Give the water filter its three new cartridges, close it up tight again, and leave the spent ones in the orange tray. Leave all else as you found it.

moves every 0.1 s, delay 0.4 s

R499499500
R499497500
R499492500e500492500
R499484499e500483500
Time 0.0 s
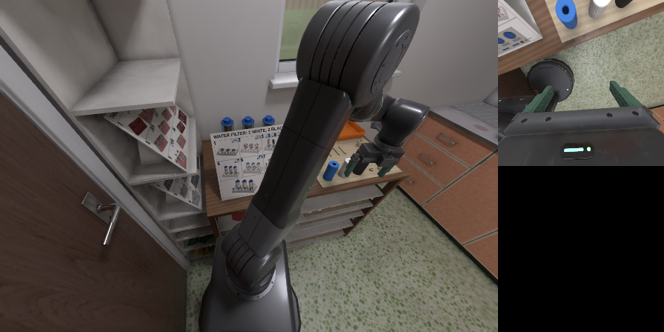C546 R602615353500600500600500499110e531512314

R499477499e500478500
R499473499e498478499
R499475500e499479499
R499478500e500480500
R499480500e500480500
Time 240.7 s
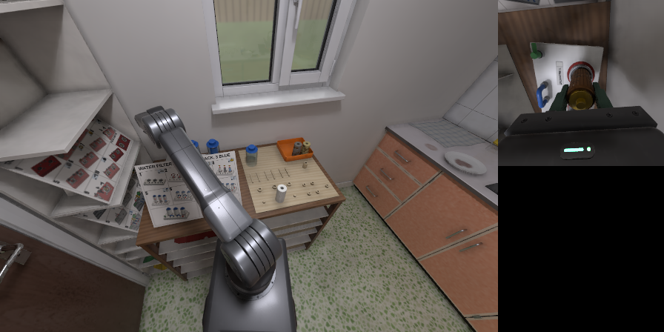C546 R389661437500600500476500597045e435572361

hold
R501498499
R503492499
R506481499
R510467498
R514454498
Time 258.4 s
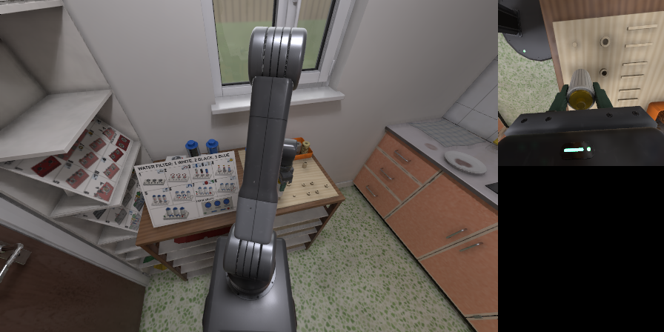C546 R533662380500600500476500597046e509521343

R462474530
R462474530
R462475529
R461475528
R460474526
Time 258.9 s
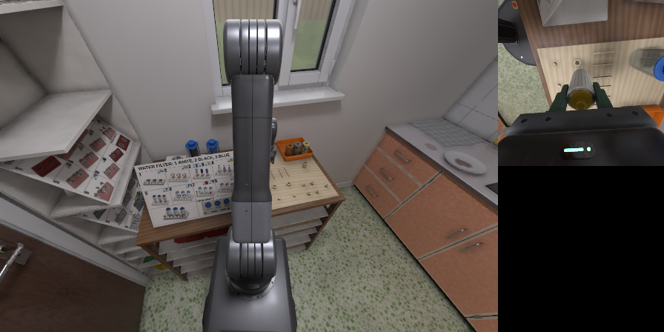C546 R515650396501600500476500597046e500518340

R459474525
R458476524
R456483523
R453491523
R451494521
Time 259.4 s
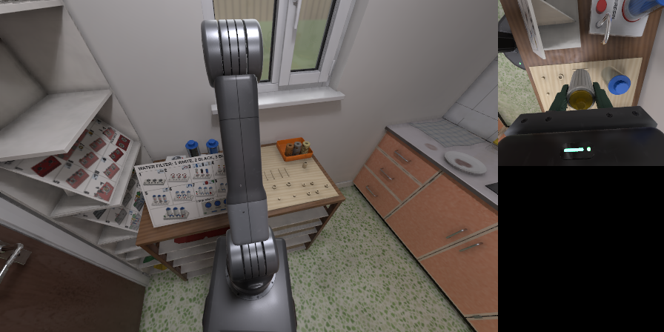C546 R494636411501600500476500597046e491519339

R450495519
R449495517
R449496515
R448497513
R448499511
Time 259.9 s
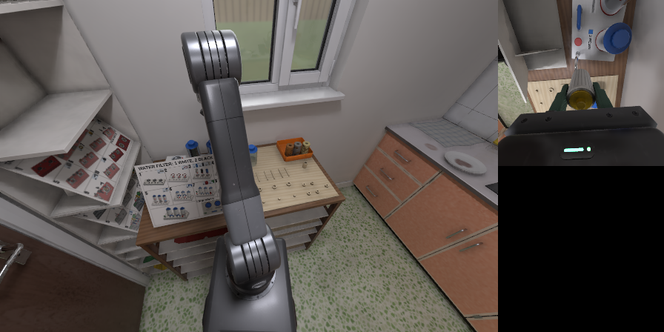C546 R466628425501600500476500597046e477525346

R447499509
R447499508
R447499506
R447500505
R447500504
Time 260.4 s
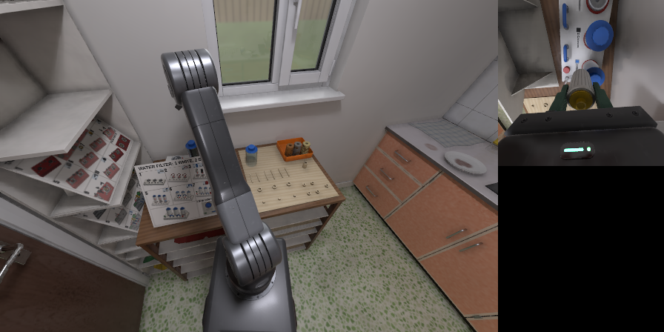C546 R437627433501600500476500597046e463535352

R449503503
R457514502
R466527502
R474539501
R480544500
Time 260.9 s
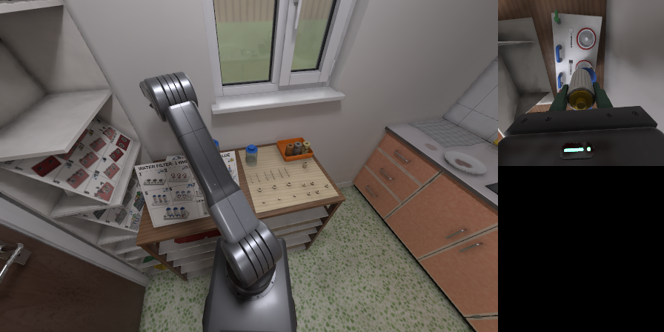C546 R407627436501600500476500597046e447550356

R486537499
R491525500
R496512499
hold
hold
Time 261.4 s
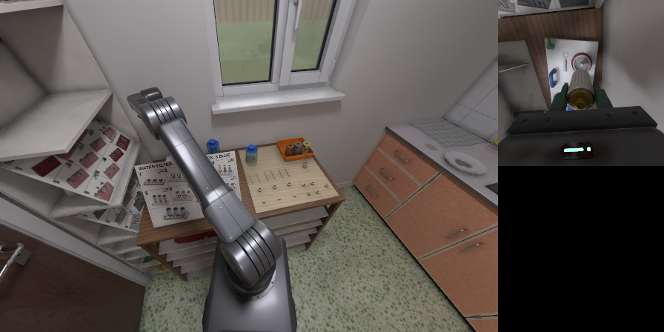C546 R391646437501600500476500597046e437566360

hold
R501499499
hold
R502499499
hold
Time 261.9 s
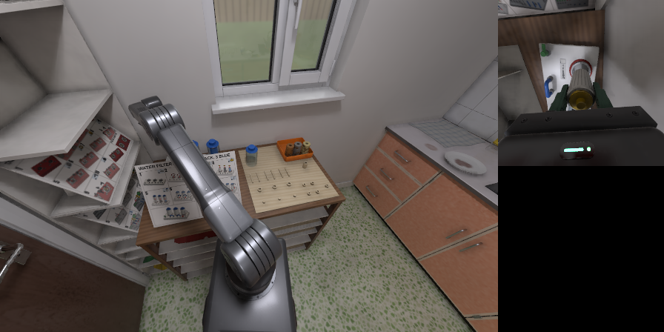C546 R389651437500600500476500597046e436568360

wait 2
R501510498
R501521498
R500523499
R500517499
R501514499
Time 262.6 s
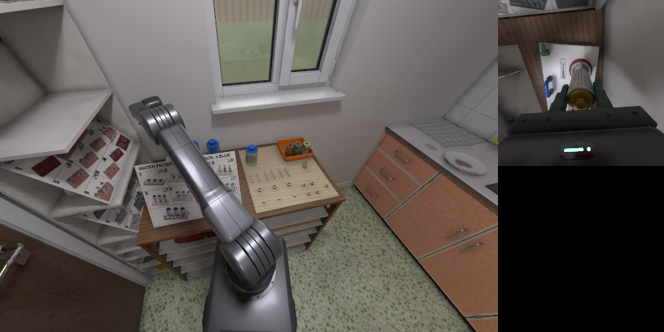C546 R389651437500600501476500597046e436568360

R501514499
R501514499
R501512499
R501506499
hold
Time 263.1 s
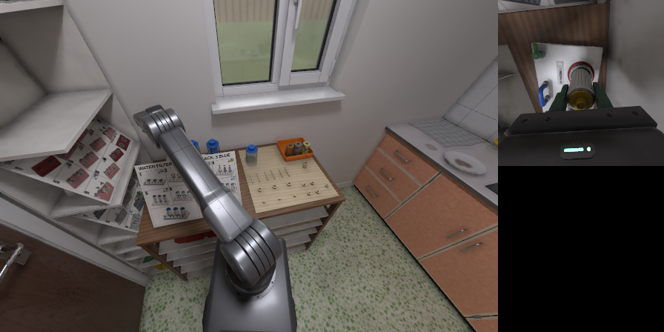C546 R389664437500600500476500597046e434573362

hold
R501502499500500500514
hold
hold
hold
hold
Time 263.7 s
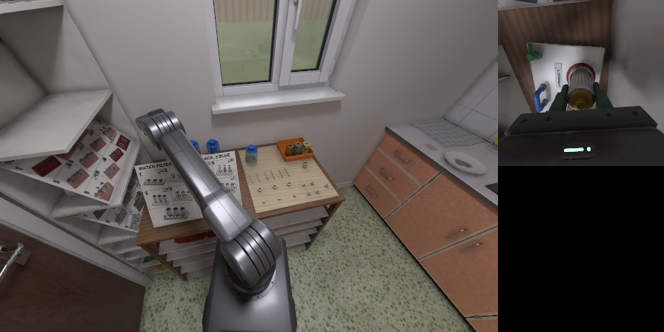C546 R389667437500600500476500597046e434575363

hold
R501492499
R501482499
R501468499
R501454499
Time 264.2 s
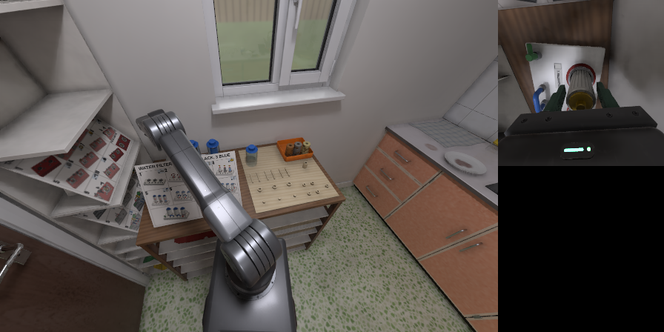C546 R389667437500600500476500597060e434575362

R506450498500500500535
R514454498
R526465497
R538478497
R548490497
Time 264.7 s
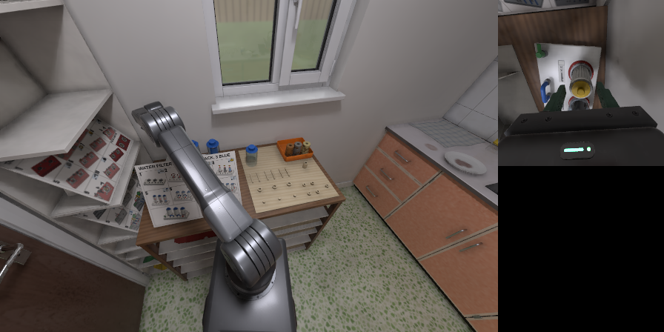C546 R389652437500600501476500597060e436566360

R553498496
R554501496
R554502497
R554502498
R555502498
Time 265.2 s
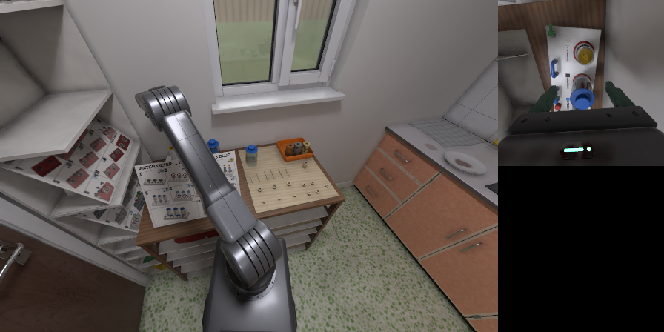C546 R407639436500600500476500597095e449549357

R555501499
R554501500
R554502501
R554503502
R554503503
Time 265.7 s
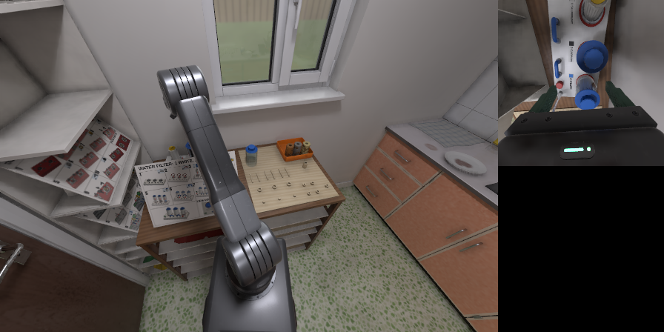C546 R437641435500600500476500597095e464539357

R554504503
R554506504
R553508505
R553509505
R552509505
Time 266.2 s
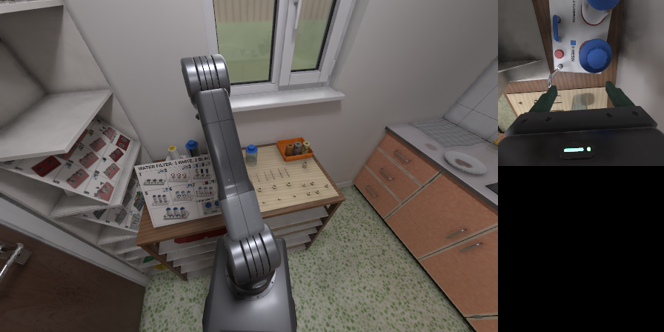C546 R466643437500600500476500597095e478535359

R545508505
R534505504
R520502502
R508501500
hold
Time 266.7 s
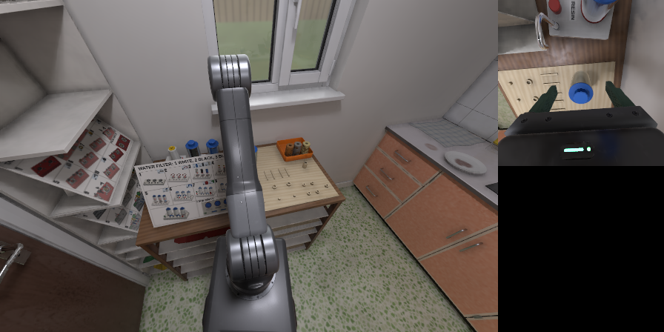C546 R494648441500600500476500597095e490538364

hold
R500499499
hold
hold
hold
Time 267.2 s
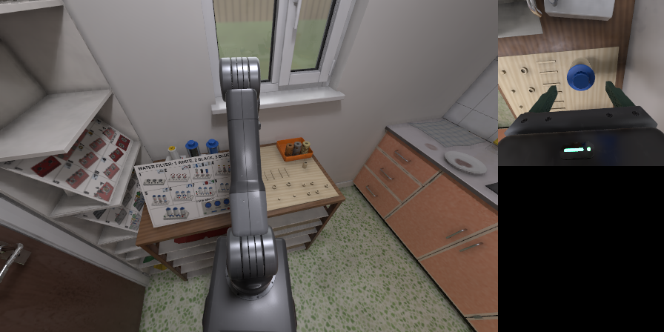C546 R502649442500600500476500597095e493538365

R499499500
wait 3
R501512498
R501525498
R500536499
R500539499
R500532499
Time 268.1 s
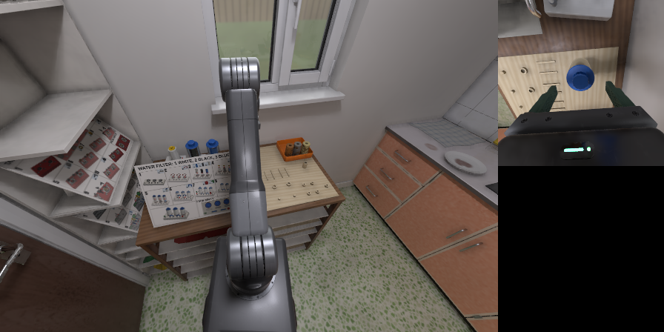C546 R501649442500600500476500597095e493539366

R500521499
R500510498
R500503498
hold
R500499500500500500460
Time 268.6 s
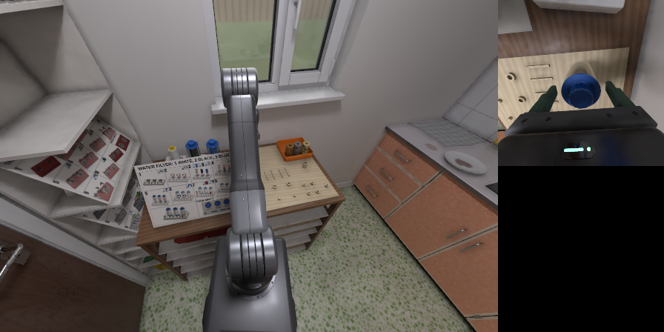C546 R501667442500600500476500597095e492548373

R500499500500500500460
R500499499500500500460
R500499499500500500460
R500499499500500500460
R500499499500500500490
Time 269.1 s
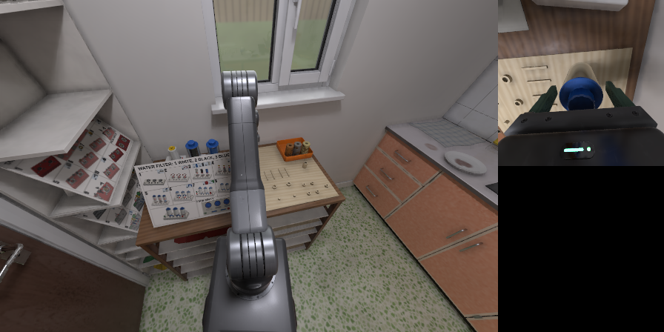C546 R501669442500600500476500597089e492548373

R500497499500500500490
R501488499500500500490
R501477499
R500473499
R500475499
R500484499
